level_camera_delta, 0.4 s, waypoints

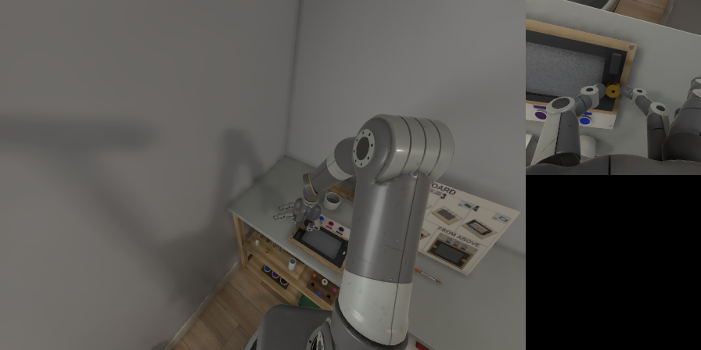R 183 758 477, -2 100 0, -88 -2 48, 23, tips 0 -25 176, 30 124 157, 0 22 178, -30 124 157. Base. Camera 808, 0 68 73, 100 0 0

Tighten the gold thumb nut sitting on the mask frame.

R501499501500604499483t500510497i500487510m500484495r500488509 B500500500
